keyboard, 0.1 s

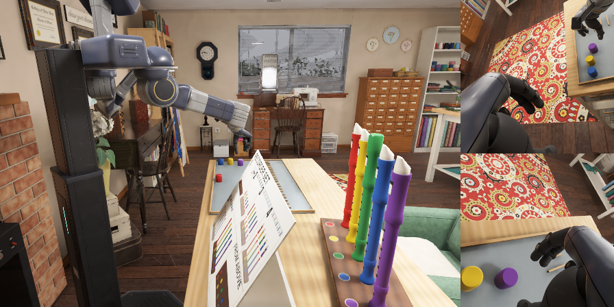R 55 402 1400, 0 100 -1, 71 1 71, 52, tips 15 14 124, 24 81 125, 7 81 125, -10 40 66, -21 39 59. L -301 168 1442, 0 100 0, -90 0 -44, 50, tips 15 -15 124, 23 -79 126, 7 -79 125, -10 -41 66, -21 -39 59. Base. Camera 496, 0 29 96, 100 1 0

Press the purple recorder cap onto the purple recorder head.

R> a2 f9 w5 L> x1
